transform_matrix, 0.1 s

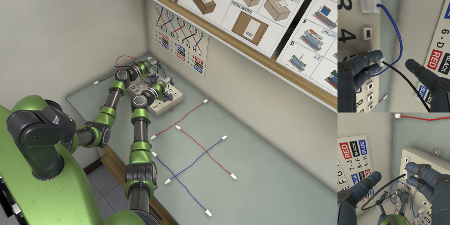R 694 362 174, 77 19 -61, -59 -14 -79, 39, tips 0 -29 146, 12 27 147, -12 27 146. L 782 563 101, 80 -1 -60, 60 2 80, 37, tips 0 28 146, 12 -26 146, -12 -26 146. Base. Camera 9 -428 1218, 42 49 -76, 76 -65 0
right matrix: 0.233 -0.593 0.770 0.694 -0.972 -0.140 0.186 0.362 -0.003 -0.793 -0.610 0.174; gripper: 0.039; thumb: 0.000 -0.029 0.146; index: 0.012 0.027 0.147; middle: -0.012 0.027 0.146
left matrix: -0.003 0.598 0.802 0.782 1.000 0.015 -0.008 0.563 -0.017 0.802 -0.598 0.101; gripper: 0.037; thumb: 0.000 0.028 0.146; index: 0.012 -0.026 0.146; middle: -0.012 -0.026 0.146
base: 0.000 0.000 0.000

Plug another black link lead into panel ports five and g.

right matrix: 0.233 -0.593 0.770 0.694 -0.972 -0.140 0.187 0.362 -0.003 -0.793 -0.610 0.174; middle: -0.012 0.027 0.147
left matrix: -0.003 0.598 0.802 0.781 1.000 0.015 -0.008 0.564 -0.017 0.801 -0.598 0.101; gripper: 0.036; middle: -0.012 -0.026 0.147
